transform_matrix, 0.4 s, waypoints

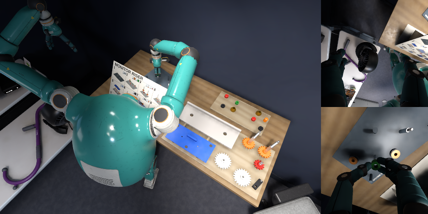R 527 -66 922, -2 -1 -100, -96 -29 2, 11, tips 0 -14 145, 12 13 146, -12 14 146. L 332 410 1216, -1 -1 -100, 0 -100 1, 126, tips 0 75 145, 12 -74 147, -12 -74 147. Base. Camera -321 -329 1876, 51 16 -84, 24 -97 -3
right matrix: 0.295 -0.955 -0.016 0.527 -0.956 -0.295 -0.012 -0.066 0.007 0.018 -1.000 0.922; gripper: 0.011; thumb: 0.000 -0.014 0.145; index: 0.012 0.013 0.146; middle: -0.012 0.014 0.146
left matrix: 1.000 -0.001 -0.008 0.332 -0.001 -1.000 -0.006 0.410 -0.008 0.006 -1.000 1.216; gripper: 0.126; thumb: 0.000 0.075 0.145; index: 0.012 -0.074 0.147; middle: -0.012 -0.074 0.147
base: 0.000 0.000 0.000

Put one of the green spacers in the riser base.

right matrix: 0.295 -0.955 -0.015 0.527 -0.955 -0.295 -0.012 -0.066 0.007 0.017 -1.000 0.906; gripper: 0.000; thumb: 0.000 -0.005 0.142; index: 0.012 0.006 0.143; middle: -0.012 0.006 0.142
